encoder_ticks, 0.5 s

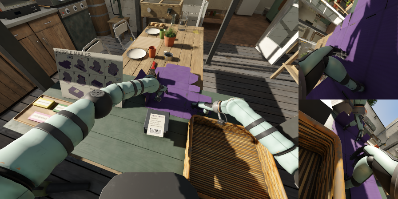R joints 19 53 -20 96 95 -57 -15, 483 -275 21, 7 17 -98, 71 69 17, 28, tips 13 11 90, 13 67 91, 5 37 63. L joints 82 6 -88 35 94 -35 6, 619 -78 13, 11 7 -99, -64 77 -2, 81, tips 13 9 103, 18 -89 104, 4 -90 105. Torso joints 258. Base. Head 0 45. Camera 127 -1 579, 63 0 -78, 0 -100 0
2266,2649,1824,3143,3125,1397,1874,28,13,11,90,13,67,91,5,37,63,2979,2114,1042,2447,3114,1650,2114,81,13,9,103,18,-89,104,4,-90,105,258,0,0,2048,2047,2556

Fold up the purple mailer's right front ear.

2263,2648,1824,3143,3127,1398,1870,28,13,11,90,13,67,91,5,37,63,2969,2097,1053,2416,3133,1640,2079,71,15,5,103,17,-90,104,6,-82,107,257,0,0,2048,2049,2556
